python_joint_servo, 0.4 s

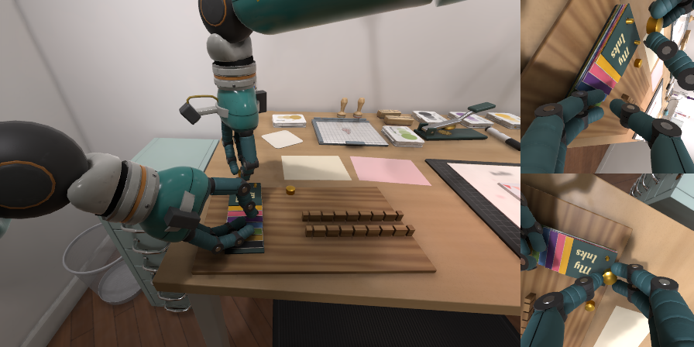R joints 90 19 -77 64 -102 80 -140, 526 25 65, 3 -2 -100, 92 39 2, 9, tips 0 -13 146, 12 13 147, -12 13 147. L joints 26 32 -34 115 -137 55 -5, 425 17 43, 38 -66 -64, 42 -49 76, 6, tips 0 12 144, 12 -11 145, -12 -11 146. Torso joints 462. Base. Head -1 35. Camera 195 -1 286, 82 -1 -57, -2 -100 0
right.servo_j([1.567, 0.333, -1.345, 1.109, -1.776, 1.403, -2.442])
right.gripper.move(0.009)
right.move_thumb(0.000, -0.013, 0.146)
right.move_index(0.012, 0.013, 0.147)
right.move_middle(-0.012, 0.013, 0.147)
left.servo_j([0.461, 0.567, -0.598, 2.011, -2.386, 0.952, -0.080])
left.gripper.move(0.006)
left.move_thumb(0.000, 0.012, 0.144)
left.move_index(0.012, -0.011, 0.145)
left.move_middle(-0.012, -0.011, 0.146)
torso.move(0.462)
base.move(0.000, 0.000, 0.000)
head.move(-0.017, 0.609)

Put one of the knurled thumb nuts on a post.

right.servo_j([1.567, 0.319, -1.343, 1.059, -1.743, 1.394, -2.663])
right.gripper.move(0.000)
right.move_thumb(0.000, -0.007, 0.144)
right.move_index(0.012, 0.008, 0.146)
right.move_middle(-0.012, 0.009, 0.146)
left.servo_j([0.461, 0.566, -0.599, 2.011, -2.390, 0.952, -0.080])
left.gripper.move(0.008)
left.move_thumb(0.000, 0.013, 0.145)
left.move_index(0.012, -0.012, 0.147)
left.move_middle(-0.012, -0.013, 0.146)
